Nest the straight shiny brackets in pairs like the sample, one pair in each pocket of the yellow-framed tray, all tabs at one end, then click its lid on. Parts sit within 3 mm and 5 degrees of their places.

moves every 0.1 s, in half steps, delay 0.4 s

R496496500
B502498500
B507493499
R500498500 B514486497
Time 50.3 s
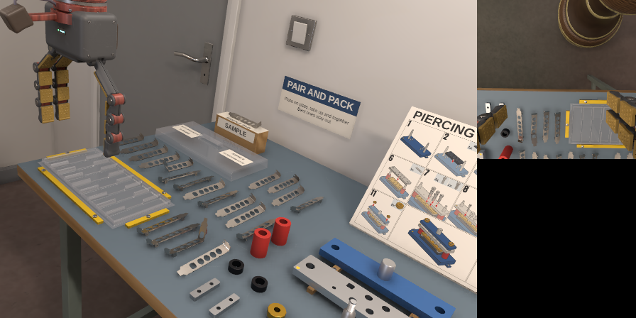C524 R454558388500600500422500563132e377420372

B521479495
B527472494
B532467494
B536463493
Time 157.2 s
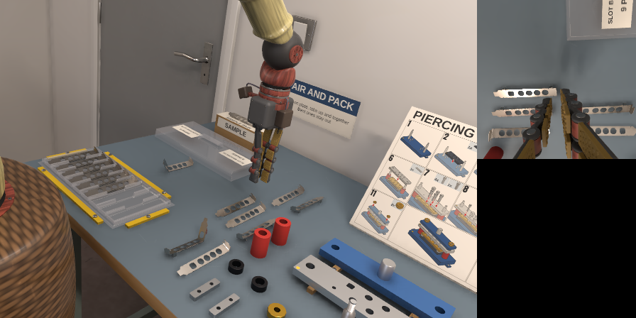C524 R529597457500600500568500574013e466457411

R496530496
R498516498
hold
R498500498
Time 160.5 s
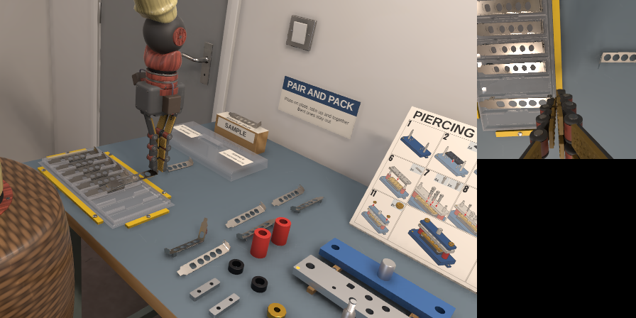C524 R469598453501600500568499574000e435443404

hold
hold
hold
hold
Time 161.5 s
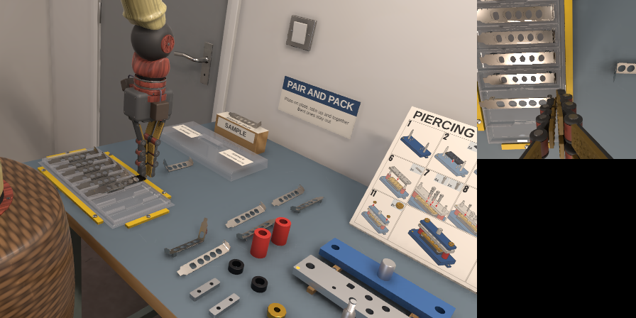C524 R465601453500600500567500574000e434444405

R500512498502500500500
R500506498502500500510
R500502498500500500507
hold
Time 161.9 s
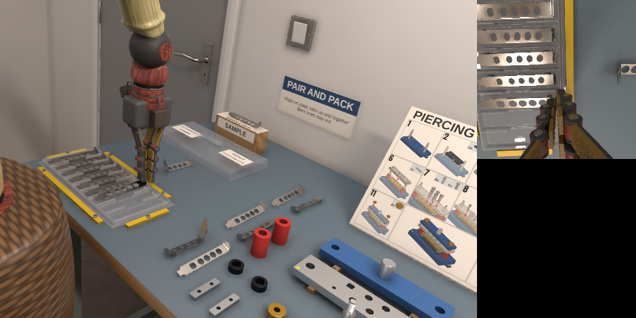C524 R465605453501600501567498574000e435446407

hold
hold
hold
hold
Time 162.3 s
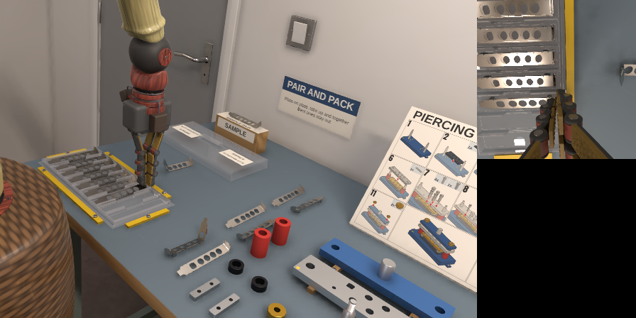C524 R465608453501600502567498574003e436447408

hold
R500482496
R504468496
R520452496
R540448496
R572462495
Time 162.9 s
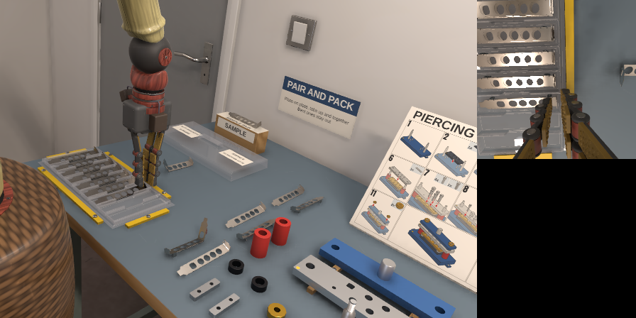C524 R465607453501600502567498574013e436447409

R596484493
R610496493
R612498493498498500500
R612496493
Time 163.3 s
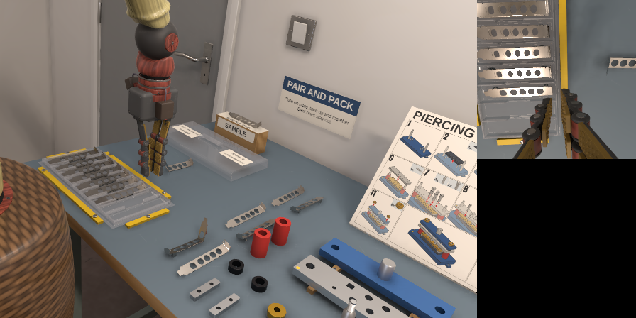C524 R470599453501600502567498574013e435443403

R612496491
R614498491498500498500
R614498493
R610498493
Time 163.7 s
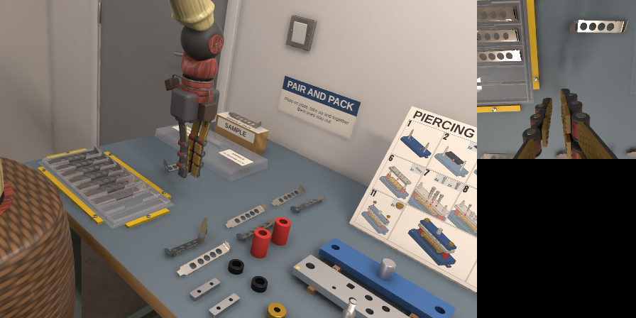C524 R489597452500600502567499574013e446446404

R602498493
R576498493
R546496496
R520496498
